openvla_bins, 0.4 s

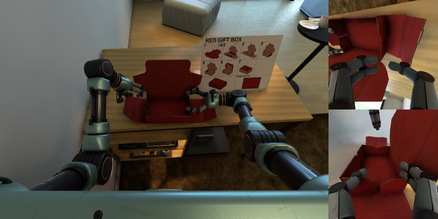R 127 -44 780, -97 3 25, 8 -90 42, 74, tips 0 -46 145, 12 44 147, -12 46 147. L -137 -71 720, 35 27 89, -93 11 34, 21, tips 0 19 129, 12 -19 131, -12 -18 131. Base. Head 0 57. Camera 1532, 0 -54 -84

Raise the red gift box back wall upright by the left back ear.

128 128 128 128 128 128 147 128 129 129 128 128 128 128 127 128 63 132 129 125 121 130 42 128 128 128 128 128 128 128 128 128 128 128 128 128 128
